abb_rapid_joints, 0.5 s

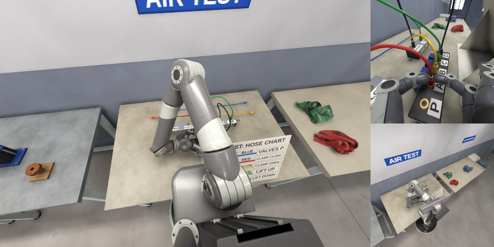R joints -8 62 34 133 -117 116 -114, 366 -15 86, 23 -90 -37, -97 -24 -1, 8, tips 0 -18 158, 30 113 167, 0 13 159, -30 113 166. Torso joints 843. Base. Camera 9 146 849, 54 -9 -84, -16 -99 0
MoveAbsJ [-8.0,61.6,33.6,132.5,-117.4,116.5,-113.6], vmax, fine, tool0;
g_MoveTo 8.2;
Set_thumb [0.0,-18.3,158.0];
Set_index [30.3,112.8,166.5];
Set_middle [0.0,13.2,158.6];
Set_ring [-30.3,113.4,165.9];
Set_torso [842.8];
Set_base [0.0,0.0,0.0];

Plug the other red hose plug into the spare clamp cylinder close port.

MoveAbsJ [-7.9,61.1,34.8,131.0,-114.9,117.2,-114.7], vmax, fine, tool0;
g_MoveTo 28.1;
Set_thumb [0.0,-27.0,157.9];
Set_index [30.3,124.4,156.6];
Set_middle [0.0,24.8,160.1];
Set_ring [-30.3,124.5,157.6];
